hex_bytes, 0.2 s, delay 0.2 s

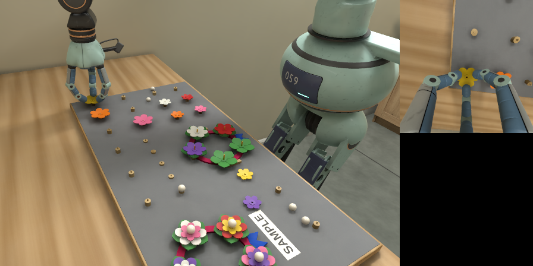R -267 387 728, -1 100 0, 16 0 -99, 26, tips 0 -18 147, 19 12 147, -19 11 147. Base. Camera 437, 3 56 83, 100 -5 0

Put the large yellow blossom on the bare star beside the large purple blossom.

90B8FE7497FF7FF82CEBD800800800800800800800800800800800800
